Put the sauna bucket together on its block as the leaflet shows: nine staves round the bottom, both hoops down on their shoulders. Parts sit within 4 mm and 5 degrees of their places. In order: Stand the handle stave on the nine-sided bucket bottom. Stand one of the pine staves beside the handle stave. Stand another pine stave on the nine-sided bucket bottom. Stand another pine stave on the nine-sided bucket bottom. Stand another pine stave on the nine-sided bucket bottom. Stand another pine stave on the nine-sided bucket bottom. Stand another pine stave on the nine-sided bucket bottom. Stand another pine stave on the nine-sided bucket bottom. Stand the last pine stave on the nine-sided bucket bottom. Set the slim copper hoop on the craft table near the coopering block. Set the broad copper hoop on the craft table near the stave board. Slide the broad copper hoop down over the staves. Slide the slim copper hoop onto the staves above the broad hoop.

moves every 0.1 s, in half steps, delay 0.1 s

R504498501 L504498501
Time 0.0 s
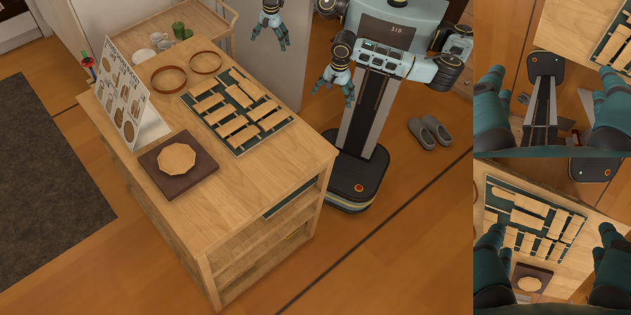C556 R518752558500600500586500449112t519434631i519566631m481566631r481434631e535707632 L570759491500600500414500551112t519566631i519434631m481434631r481566631e642715468

hold
R502502501497502497500
R501506498492504493500e492524505
R498512493486504486500e484540507
R499518487483506478500e476556506
R500526478479504472500e470570501 L502500501
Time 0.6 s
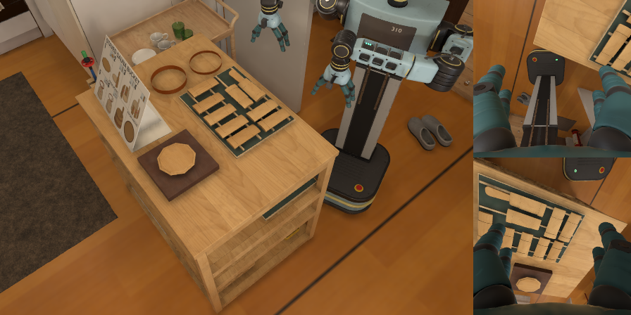C556 R518753557505600495585493448112t519434631i519566631m481566631r481434631e534710633 L570759491500600500414500551112t519566631i519434631m481434631r481566631e642715468

R501530468476502467500e464582494
R507532455476498467500e457584483
R512532442479494466500e448584467
R517530434483490468500e445576455
R522528427487486472500e443560442
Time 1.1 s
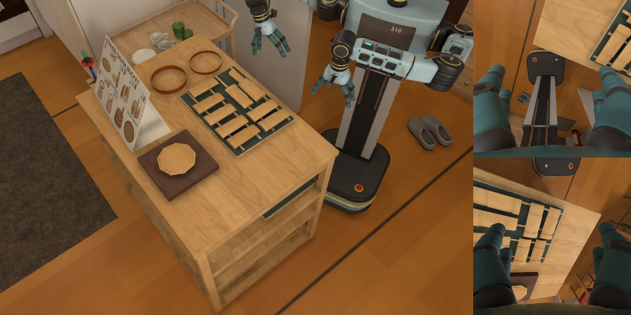C556 R519759549528594481580466451112t519434631i519566631m481566631r481434631e527725631 L570759491500600500414500551112t519566631i519434631m481434631r481566631e642715468

R523522425492484477500e446544434 Le497504501
R524516428498482484500e449522431
R521510435502482490500e456504431
R517508444506484496500e463492434
R511504455506488500500e470486444
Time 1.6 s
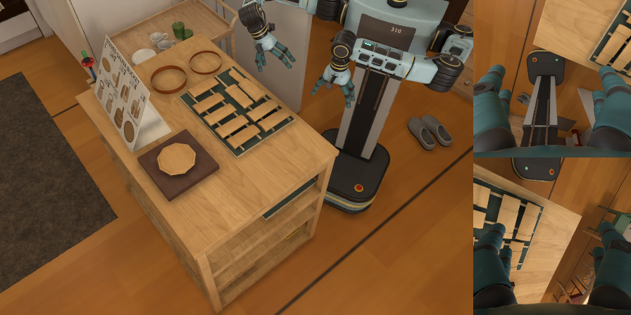C556 R523763535543589482580454461112t519434631i519566631m481566631r481434631e517733618 L570759490500600500414500551112t519566631i519434631m481434631r481566631e642716468

R505500465507492503500e479486453
R500498477507496505500e487488463
R499498485505498504500e492480477 Le497500503
R501498492503498503500e497484486
Re499486491
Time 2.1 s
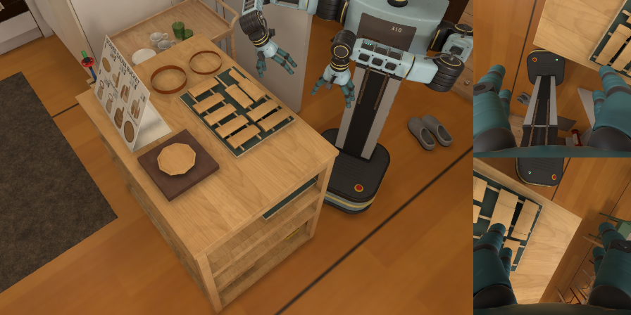C556 R523764529542590489582457463112t519434631i519566631m481566631r481434631e513731609 L570759491500600500414500551112t519566631i519434631m481434631r481566631e642715468

R502498501501500503500
hold
hold
hold
hold
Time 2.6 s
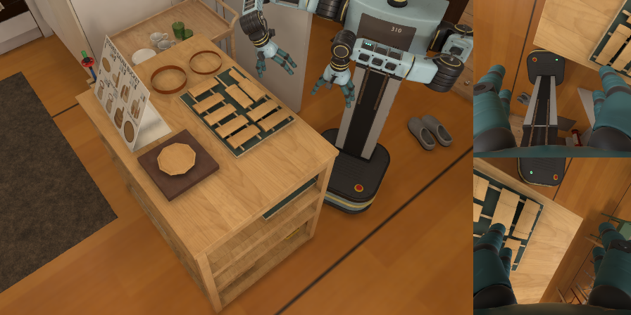C556 R523763529541590489583458463112t519434631i519566631m481566631r481434631e513729609 L570759491500600500414500551112t519566631i519434631m481434631r481566631e642716468

B501502497
B504508488
B509518475
B514528461
B520536448
B524542438
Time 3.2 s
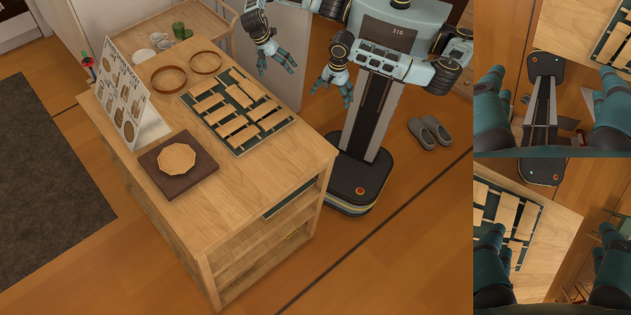C556 R524763531541590486580458457112t519434631i519566631m481566631r481434631e519729610 L568759490500600500418500557112t519566631i519434631m481434631r481566631e640716461

B527548430
B529551426
B530552424
B529551425
B527548429
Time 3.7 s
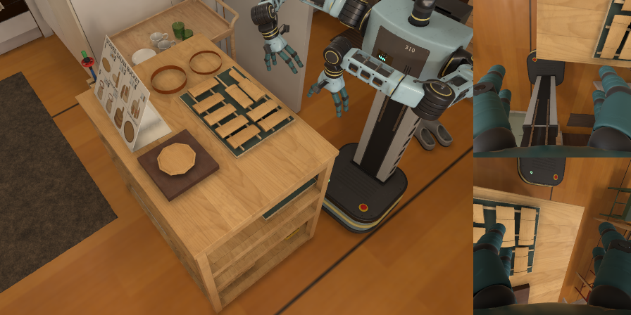C556 R531763534536590477567458439112t519434631i519566631m481566631r481434631e546729613 L563759483500600500434500576112t519566631i519434631m481434631r481566631e625716439

B524543436
B520537446
B516529457
B511520471
B505510486
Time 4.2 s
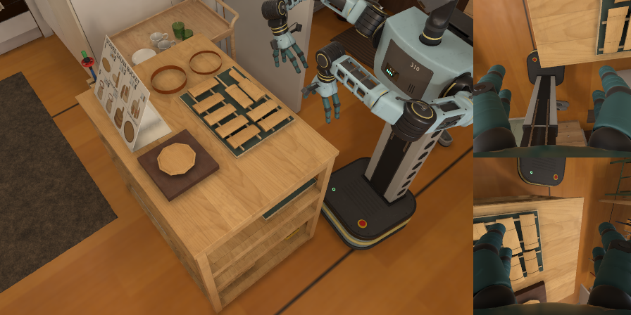C556 R537763535530591470552458425112t519434631i519566631m481566631r481434631e569729610 L557759479500600500453500588112t519566631i519434631m481434631r481566631e608715423

hold
hold
hold
hold
hold
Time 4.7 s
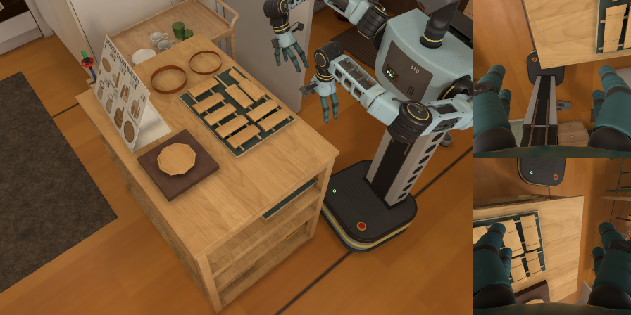C556 R538763537529590469550458424112t519434631i519566631m481566631r481434631e572729609 L557759479500600500455500589112t519566631i519434631m481434631r481566631e606715421

hold
hold
hold
hold
hold
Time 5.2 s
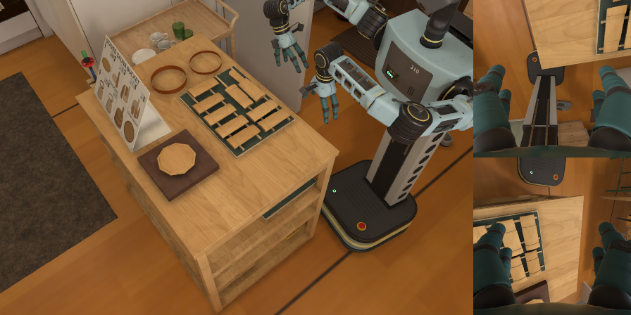C556 R538763536529590469550458424112t519434631i519566631m481566631r481434631e572729609 L557759479500600500455500589112t519566631i519434631m481434631r481566631e606716421

hold
R497504501502494501500t500502500i500498500m500498500r500502500 L503498493496488499500t500498500i500502500m500502500r500497500
R491510507501488503500t500512500i500488500m500488500r500512500 L501496487493476497500t500488500i500512500m500512500r500488500
R483518515501480503500 L498492484490464494500t500488500i500512500m500512500r500488500
R476524518503474503500t500511500i500489500m500489500r500511500 L496492481488458493500t500489500i500511500m500511500r500489500
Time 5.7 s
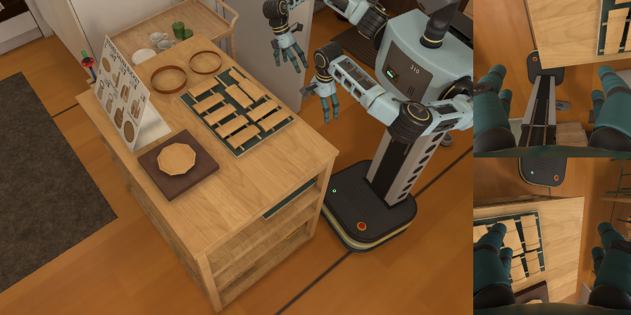C556 R537764536530591470552458425109t519438631i519563632m481563632r481437632e571729609 L557759478501600498450502587109t519562631i519437631m481437631r481563631e606715421

R471528521504472506500t500511499i500490499m500490499r500510499 L497490480488454491500t500489500i500511500m500511500r500489500
R470530523504470506500t500511500i500489500m500489500r500511500 L496492477488452491500t500489500i500511500m500511500r500489500
R470530523504468506500t500506500i500494500m500494500r500506500 L497492475489452489500t500489500i500511500m500511500r500489500e500478522
R469528524504468506500t500504500i500493500m500493500r500507500 L497492475489452489500t500501500i500500499m500500499r500500499e499476525
R469530524504468506500t500503500i500496500m500496500r500504500 L497490475487452489500t500496500i500506500m500506500r500494500e498480527
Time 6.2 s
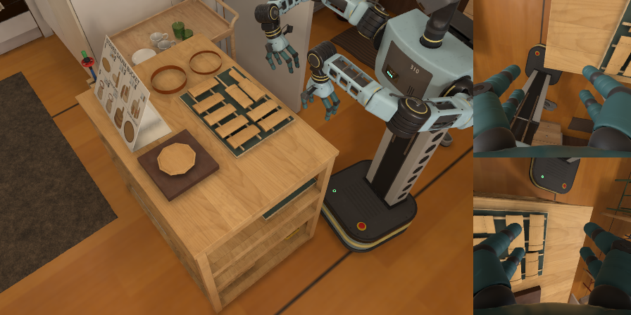C556 R531770541532592477566461436075t519455631i519546631m481546631r481454631e568728606 L555758474509599492427512567073t519544631i519454631m481454631r481545631e605713425

R469530524502468507500 L496490477490452487500t500496500i500504500m500504500r500496500e497482529
R469530524502466507500t500506500i500493500m500493500r500507500 L496492477491452486500t500496500e497484529
R470530523502466507500t500502500i500497500m500497500r500503500 L496492477492452486500i500502500m500502500r500498500e496488526
R470530523502466507500t500499500i500500499m500500499r500500499 L497492475492452486500t500496499i500508499m500508499r500492499
R470530523503468508500i500502500m500502500r500498500 L497492475494452487500t500498500i500503500m500503500r500497500
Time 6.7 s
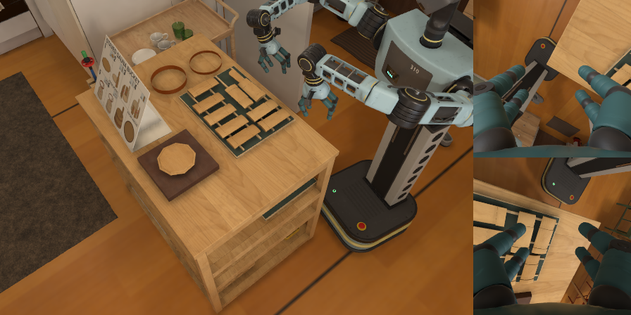C556 R524776546533593486580464453063t519461631i519540631m481540631r481460631e565727603 L554756469521597491411523539065t519540631i519459631m481459631r481541631e605709429

R467530524502468507500i500502500m500502500 L497492475495452485500t500495499i500507499m500507499r500493499e493502523
R467530524502468507500 L497492475495452485500t500501500i500498500m500498500r500502500e493502523
R469530524502468507500 L497492475498452484500e494504521
R469530524502468507500 L497490475498452484500
R470530523502468507500 L497492473499452485500
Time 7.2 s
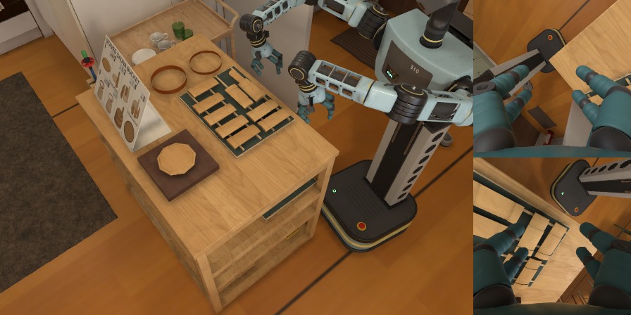C556 R517782551532595494590468472068t519458631i519542631m481542631r481458631e562726599 L553755465533594497406534507059t519538631i519463631m481463631r481537631e604709433

R470528523501468509500 L497492473499452485500
R470528523499466508500 L497492473501452485500
R469530524499466508500 L499492474502452484500e496512511
R469530524500468506500 L499492474504452484500e496506511
R469530524500468506500 L501492475504452484500e500502504
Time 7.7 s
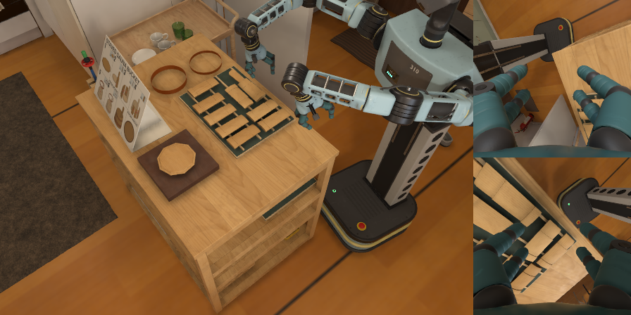C556 R510788556528596500596472493068t519458631i519542631m481542631r481458631e559727597 L552753460542590510413544477061t519539631i519461631m481461631r481538631e603712434

R472530523499468508500 L504492474505452487500e499502491
R472530523499468508500 L504492474508452486500e505508481
R474532522497468507500 L504494474508452486500
R475532520498466506500 L502492473510452487500
R478534519498466506500 L499494474510452487500
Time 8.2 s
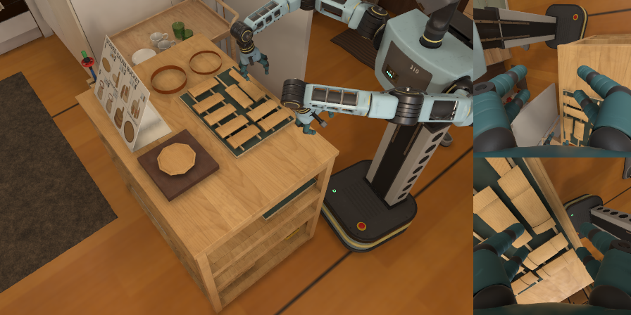C556 R504795561524597505596476515068t519458631i519542631m481542631r481458631e557728594 L552752456545585528430553452061t519539631i519461631m481461631r481538631e604712431

R479534520497466507500 L497492473511452489500
R485536518497468507500 L497494473511452489500
R487538516497468507500 L497492473513450490500
R492540514498468506500 L499492474513450490500
R496542511498468506500 L500492472514452491500
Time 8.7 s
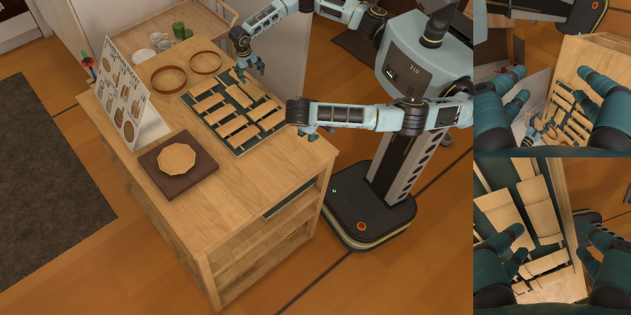C556 R499803564519598508591479537068t519458631i519542631m481542631r481458631e556730593 L550750451539579548454562437061t519539631i519461631m481461631r481538631e606713423

R499542508496468505500 L500492472514452492500
R502542507495470507500 L502492473516452493500
R504536506496474505500 L502492477515456495500
R505528504499480504500 L503494480512462496500
R506516502 L503494486509474499500
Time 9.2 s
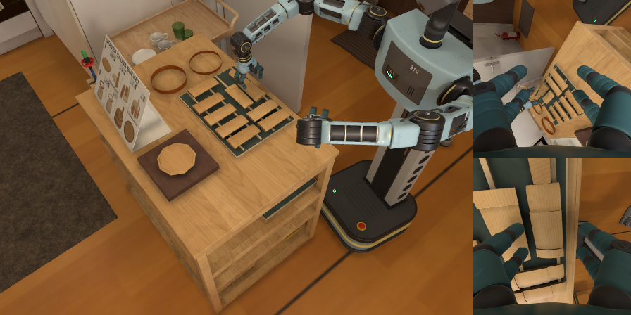C556 R498811566514599509581483556068t519458631i519542631m481542631r481458631e556733593 L549749446524571566479570432061t519539631i519461631m481461631r481538631e613712410

R504508501499494502500 L504498491504486500500
hold
hold
hold
L504498500
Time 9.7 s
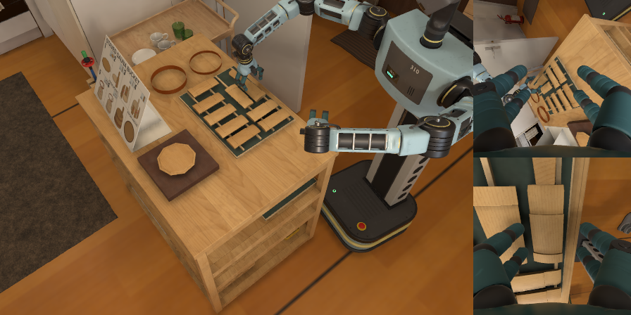C556 R498814567513599509578484560068t519458631i519542631m481542631r481458631e556733594 L549748445517569571487573433061t519539631i519461631m481461631r481538631e617712406

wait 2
R505496498 L505498498
L507498498
R505496498
L507498498
R504496500
hold
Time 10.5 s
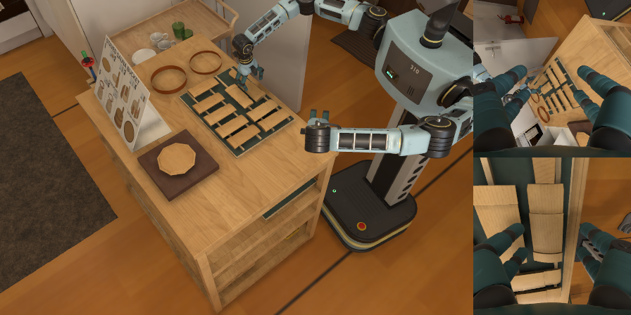C556 R498813567513599509578484560068t519458631i519542631m481542631r481458631e557733594 L549748445517569571487573433061t519539631i519461631m481461631r481538631e617712406

hold
R506512502503500497500e491500484
R507524503504500495500e488504480
R509534504505500493500e483506476
R509534504504500495500
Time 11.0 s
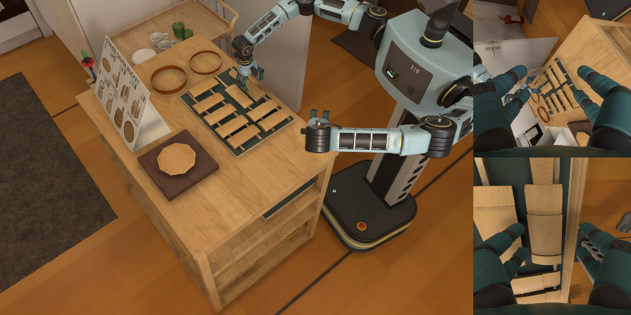C556 R499816567515598510578482560068t519458631i519542631m481542631r481458631e556733593 L549748445517569571487573433061t519539631i519461631m481461631r481538631e617712405

R506528502
R504522501
R498514495
R491506490
R488498487
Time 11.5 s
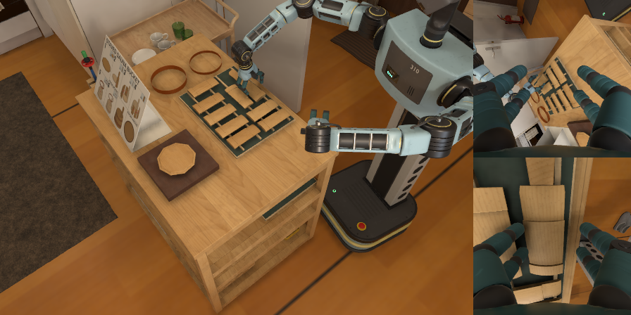C556 R499821567516598512578480559068t519458631i519542631m481542631r481458631e554735590 L549748445517569571487573433061t519539631i519461631m481461631r481538631e617712405

R488492487
R491482490
R497476497
R501478498
hold
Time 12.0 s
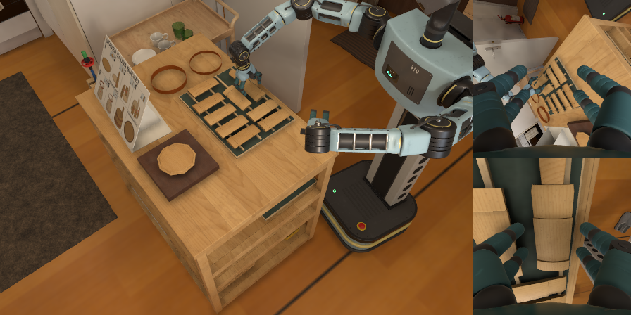C556 R497819566516598512578480559068t519458631i519542631m481542631r481458631e553735588 L549748445517568571487573433061t519539631i519461631m481461631r481538631e617712405

R504492500
hold
hold
hold
R509500505499500504500
R513504510495500507500
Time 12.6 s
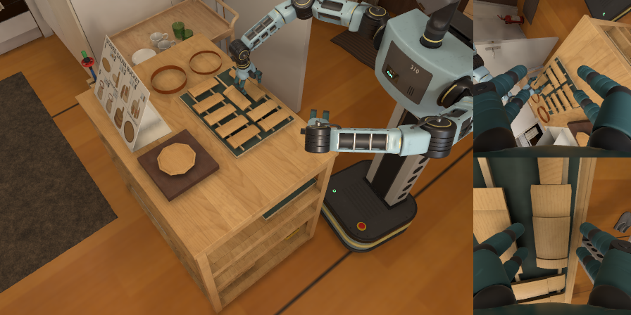C556 R497818566516598512578480559068t519458631i519542631m481542631r481458631e553734588 L549748445517569571487573433061t519539631i519461631m481461631r481538631e617712405

R515510510
R512516507496500505500
R507520503
R506520500
R504520500
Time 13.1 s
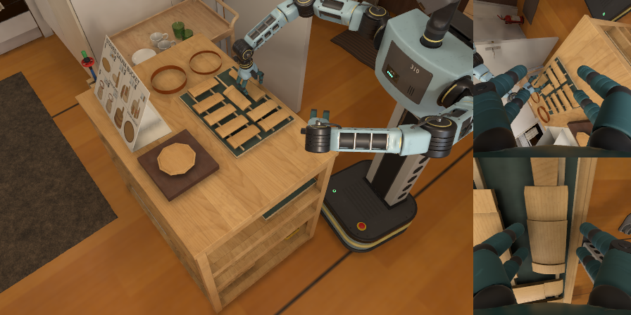C556 R498821567513599509578484560068t519458631i519542631m481542631r481458631e555735592 L549748445517569571487573433061t519539631i519461631m481461631r481538631e617712405

R504518500
R504512500
R503506499
hold
hold
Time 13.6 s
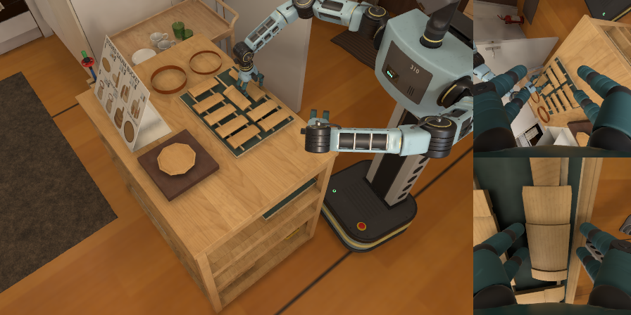C556 R499824567513599509578484560068t519458631i519542631m481542631r481458631e555736591 L549748445517569571487573433061t519539631i519461631m481461631r481538631e617712405

hold
R500498496t500512500i500488500m500488500r500511500
R498498495499498502500
R498498495t500504500i500497500m500497500r500503500
Rt500503499i500494499m500494499r500506499
R503498499499500502500t500503499i500493499m500493499r500507499
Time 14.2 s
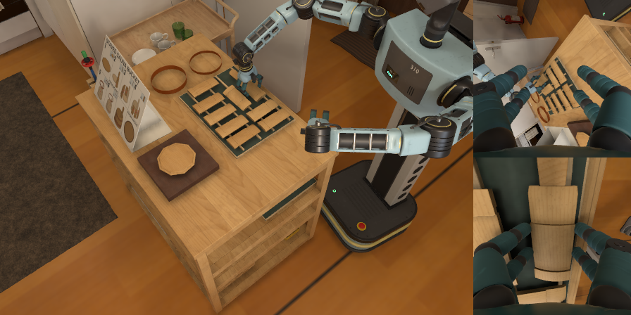C556 R498824567512599509578485560053t519466631i519535631m481535631r481465631e555736591 L549748445517569571487573433061t519539631i519461631m481461631r481538631e617712405

Rt500505499i500492499m500492499r500508499
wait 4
R503500499
hold
hold
R503482499 L504500500
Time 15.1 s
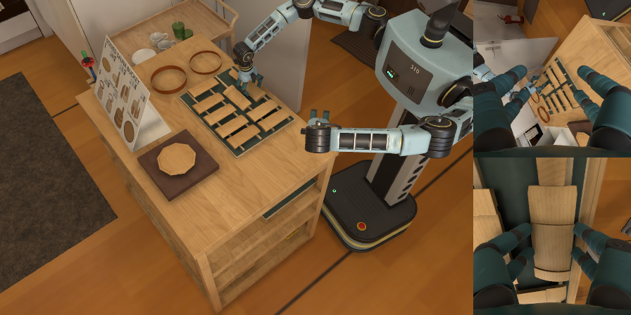C556 R498823567511599509578486560049t519468630i519533631m481533631r481467631e555736591 L549748445517569571487573433061t519539631i519461631m481461631r481538631e617712405

R503464499 L504502501
R503436499501496503500
R503414499500492504500t500504500i500493499m500493499r500506499 L504502501
R504390500500482511500t500500501i500501501m500501501r500498501 L506502502
R506394500500480511500
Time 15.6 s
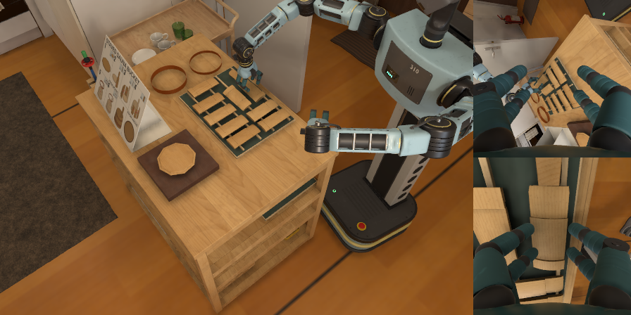C556 R498816566510599509577486562040t519471630i519527630m481527630r481473630e557733594 L549749445517568571487573433061t519539631i519461631m481461631r481538631e617712405

R504426500499484508500i500504501m500504501 L506502502
R504462500r500498500
hold
hold
R503496499
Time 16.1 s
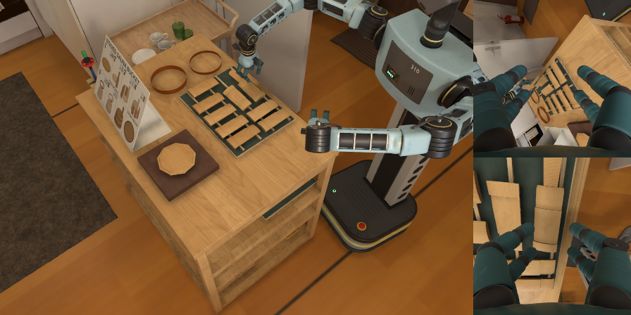C556 R498803566504599509572491569042t519471631i519529631m481529631r481470631e561731599 L550749445517569571487573433061t519539631i519461631m481461631r481538631e617712405

hold
R504502500t500492500i500508500m500508500r500492500
R504514500498504499500t500487500i500513500m500513500r500488500
R505530498498510499500
R505546498496516500500r500493500
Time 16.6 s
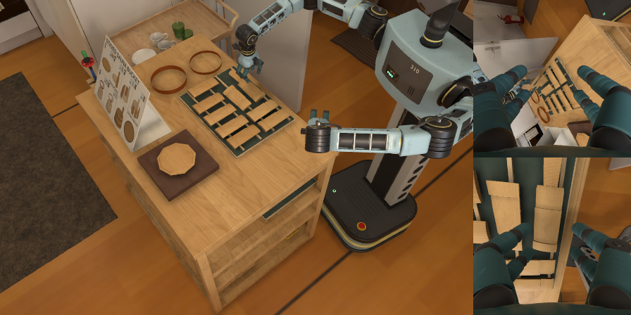C556 R498803567505600509572491569054t519464631i519535631m481535631r481465631e561731599 L550749445517569571487573433061t519539631i519461631m481461631r481538631e618712405

R508556497494518500500
R507552498494516500500
R507540498496512500500
R505524498
hold
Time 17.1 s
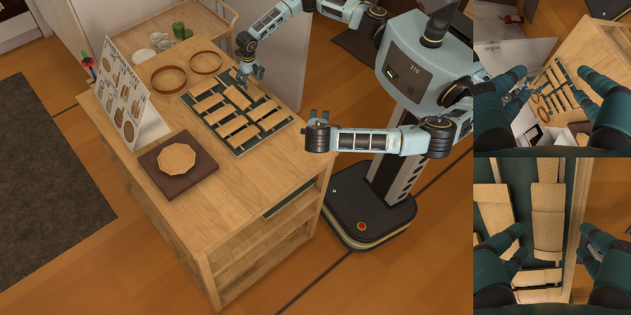C556 R499813566506600505579492561068t519458631i519542631m481542631r481458631e560733598 L549749445517569571487573433061t519539631i519461631m481461631r481538631e618712405

hold
hold
hold
R503514499500502500500
R503528499
R503536499
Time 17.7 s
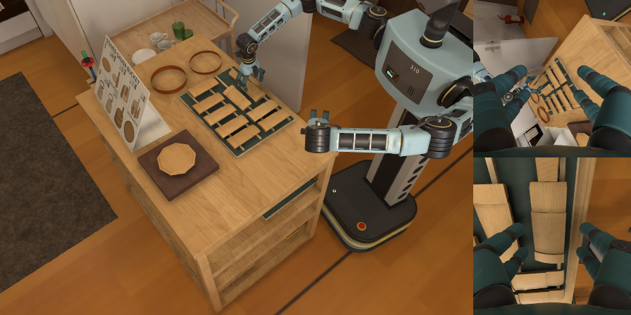C556 R499815566506600504580493560068t519458631i519542631m481542631r481458631e559734597 L549749445517569571487573433061t519539631i519461631m481461631r481538631e618712405

R502534501
R502530501500500500500
R502526501
R503524499
R504522500
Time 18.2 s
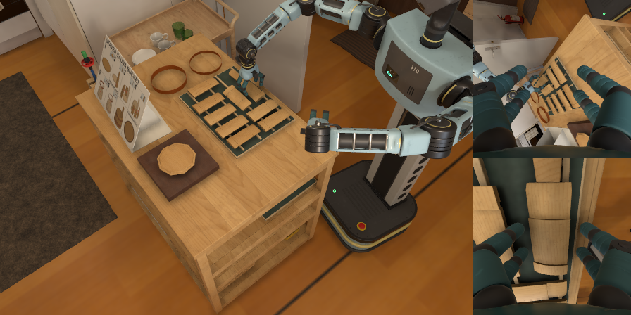C556 R498822566507600504580492559068t519458631i519542631m481542631r481458631e558736595 L549749445517569571487573433061t519539631i519461631m481461631r481538631e618712405

R504516500
hold
hold
hold
hold
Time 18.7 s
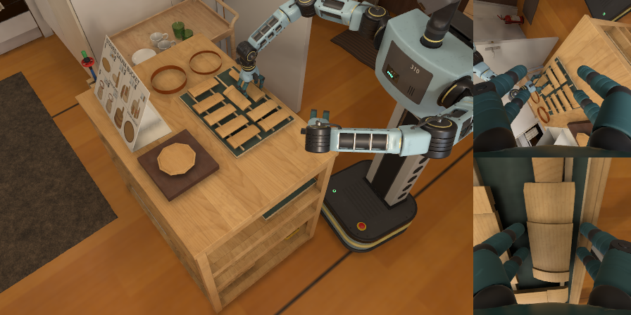C556 R499825566506600504580493559068t519458631i519542631m481542631r481458631e557737595 L550749445517569571487573433061t519539631i519461631m481461631r481538631e617712405

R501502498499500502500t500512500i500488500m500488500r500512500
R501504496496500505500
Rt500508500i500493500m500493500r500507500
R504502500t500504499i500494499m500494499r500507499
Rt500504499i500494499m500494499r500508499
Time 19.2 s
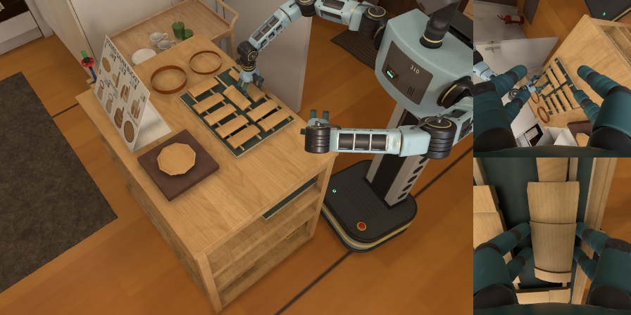C556 R498825565504600502580496559051t519466631i519533631m481534631r481465631e558737595 L549749445517568571487573433061t519539631i519461631m481461631r481538631e617712405

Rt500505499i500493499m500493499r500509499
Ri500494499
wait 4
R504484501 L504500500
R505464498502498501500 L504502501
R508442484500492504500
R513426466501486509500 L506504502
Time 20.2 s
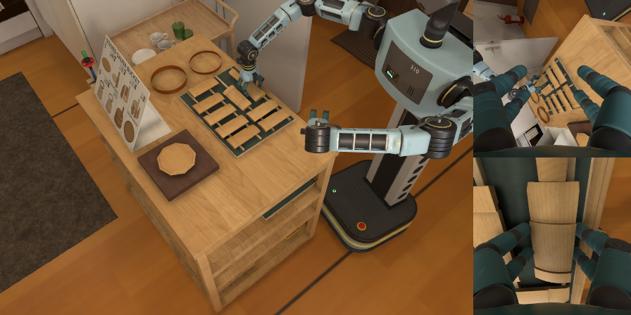C556 R498824566504600502580496559049t519467631i519532631m481533631r481466631e559736596 L549749446517569571487573433061t519539631i519461631m481461631r481538631e618712405

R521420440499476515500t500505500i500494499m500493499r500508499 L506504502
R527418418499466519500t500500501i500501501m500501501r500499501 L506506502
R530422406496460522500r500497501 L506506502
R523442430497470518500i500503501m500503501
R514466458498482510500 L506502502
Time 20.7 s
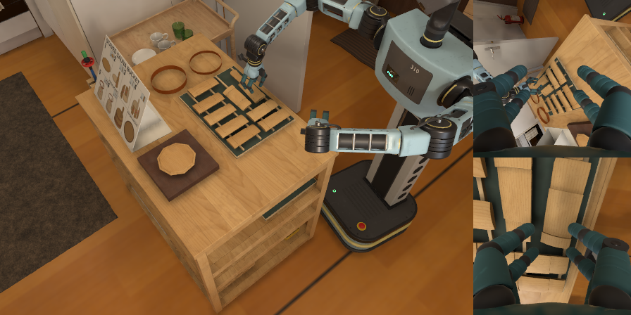C556 R501809554493600501569504572041t519471631i519528631m481528631r481472631e562733601 L550750446517568571487573433061t519539631i519461631m481461631r481538631e618712405

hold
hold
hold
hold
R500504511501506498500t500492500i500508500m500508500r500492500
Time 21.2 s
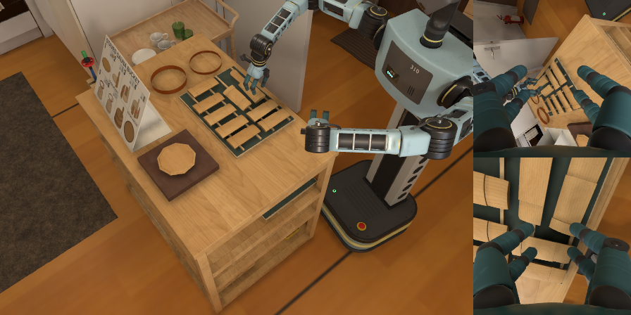C556 R503805549489599500563507577043t519470631i519529631m481529631r481471631e563732601 L550751447517569571487573433061t519539631i519461631m481461631r481538631e618712405

R495514524500512494500t500488500i500513500m500513500r500487500
R490524541502522490500
R486532553501528485500
R483536560502532484500
R483536562502532484500
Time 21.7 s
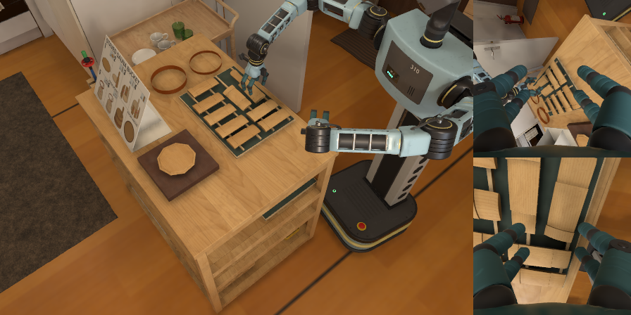C556 R501808554494600501570504571066t519459631i519541631m481541631r481459631e562733601 L550751446517569571487573433061t519539631i519461631m481461631r481538631e618712405

R485532554503528486500
R490524543502522490500
R494514526502514494500
R499506513
hold
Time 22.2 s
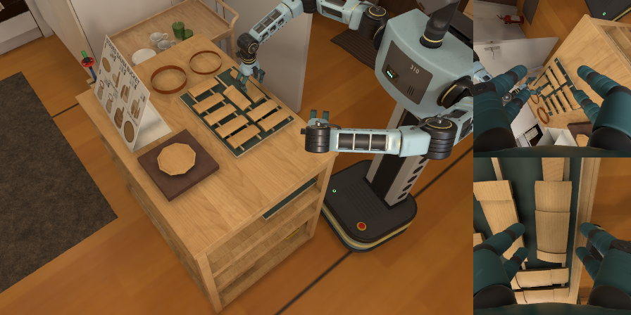C556 R498814564504600502582496557067t519458631i519542631m481542631r481458631e560735598 L550751447517569571487573433061t519539631i519461631m481461631r481538631e618712405

hold
hold
R506512502500496500500
R507524503501494498500
R507534503501494498500
R506534500500494500500
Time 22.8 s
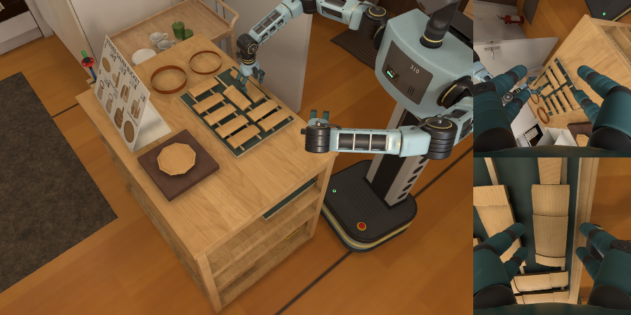C556 R498816565504600503582495557067t519458631i519542631m481542631r481458631e560735598 L550751446517569571487573433061t519539631i519461631m481461631r481538631e618712405

R504534500
R504532500
R507526503
R512518507
R517508511
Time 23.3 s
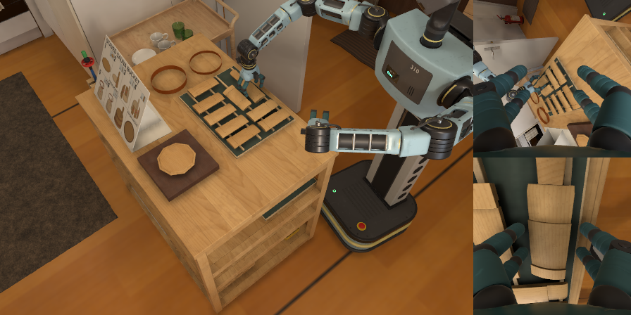C556 R499823566505600503580494559067t519458631i519542631m481542631r481458631e559737597 L550751446517569571487573433061t519539631i519461631m481461631r481538631e618712405

R521502512
R523500513
R521498512
R517498511
R514498508
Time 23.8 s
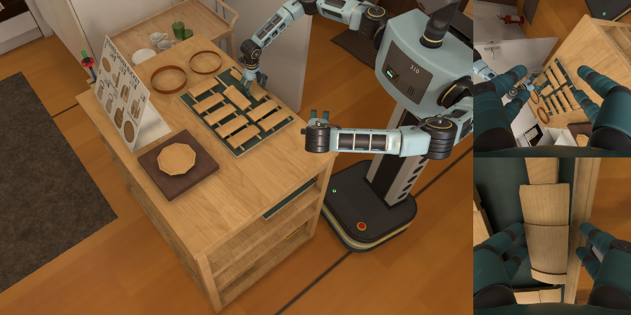C556 R502825568504600503580495559068t519458631i519542631m481542631r481458631e561737599 L550751446517568571487573433061t519539631i519461631m481461631r481538631e618712405

hold
hold
hold
hold
hold
